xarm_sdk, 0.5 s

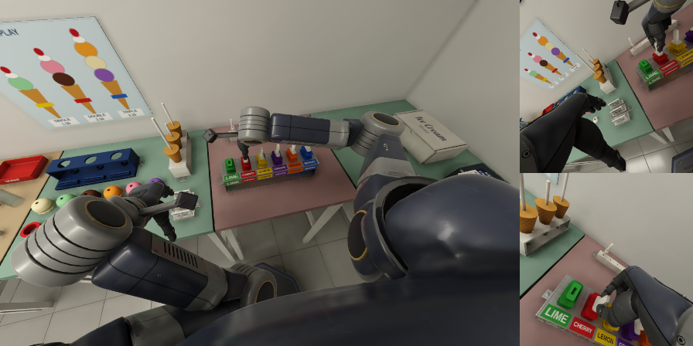R 497 -123 966, 0 2 -100, 98 -18 0, 6, tips 16 30 124, 17 57 126, 7 46 63, -10 43 55, -22 42 51. L 327 117 1025, 0 0 -100, -100 0 0, 96, tips 15 12 123, 21 -106 124, 4 -106 125, -13 -107 122, -28 -104 102. Base. Camera 100 -27 1421, 54 -21 -82, -36 -93 0
right.set_servo_cartesian([497.0, -122.7, 965.7, -179.8, -1.3, 79.8])
right.set_gripper_position(51)
right.move_thumb(16.5, 30.5, 123.8)
right.move_index(16.7, 56.9, 125.7)
right.move_middle(6.7, 45.6, 62.7)
right.move_ring(-10.4, 43.4, 55.4)
right.move_little(-22.1, 42.2, 50.9)
left.set_servo_cartesian([327.1, 117.3, 1024.7, 179.9, 0.1, -90.0])
left.set_gripper_position(850)
left.move_thumb(15.0, 12.0, 123.1)
left.move_index(21.1, -105.7, 124.2)
left.move_middle(4.0, -106.2, 125.3)
left.move_ring(-12.6, -106.9, 121.5)
left.move_little(-28.2, -104.4, 102.2)
base.move(0.0, 0.0, 0.0)

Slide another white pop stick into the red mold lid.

right.set_servo_cartesian([497.6, -122.0, 966.1, -179.7, -1.3, 79.8])
right.set_gripper_position(78)
right.move_thumb(16.8, 27.9, 123.8)
right.move_index(16.9, 59.1, 125.5)
right.move_middle(6.6, 44.7, 63.2)
right.move_ring(-10.6, 43.7, 55.3)
right.move_little(-21.7, 42.1, 50.8)
left.set_servo_cartesian([327.2, 117.6, 1024.6, 179.8, 0.1, -90.0])
